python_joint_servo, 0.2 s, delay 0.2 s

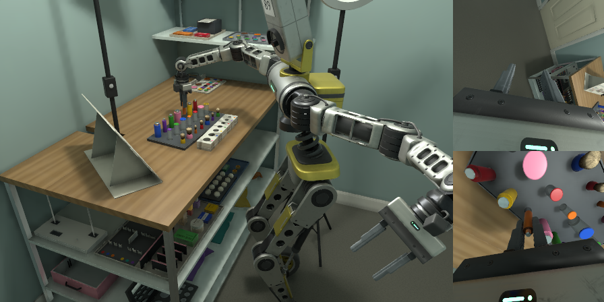R joints 100 66 -117 66 -79 75 -31, 464 -524 895, 0 0 -100, -46 89 0, 16. L joints 84 129 -74 50 129 -88 -37, 63 757 1089, 71 4 -70, 45 -80 41, 50. Torso joints 404. Base. Camera 360 1239 1606, -6 -87 -49, -100 7 0
right.servo_j([1.747, 1.160, -2.047, 1.144, -1.372, 1.310, -0.534])
right.gripper.move(0.016)
left.servo_j([1.472, 2.247, -1.287, 0.868, 2.248, -1.532, -0.646])
left.gripper.move(0.050)
torso.move(0.404)
base.move(0.000, 0.000, 0.000)

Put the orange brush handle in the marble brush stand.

right.servo_j([1.919, 1.413, -2.009, 1.507, -1.512, 1.478, -0.570])
right.gripper.move(0.000)
